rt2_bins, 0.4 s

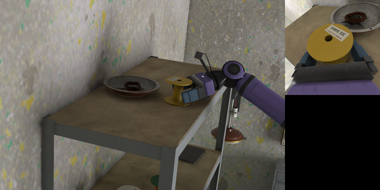R 595 116 433, 78 54 -33, 57 -82 0, 94. Camera 253 1443 881, 32 -89 -32, -93 -36 7

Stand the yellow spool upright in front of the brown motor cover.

0 94 104 129 128 128 128 1
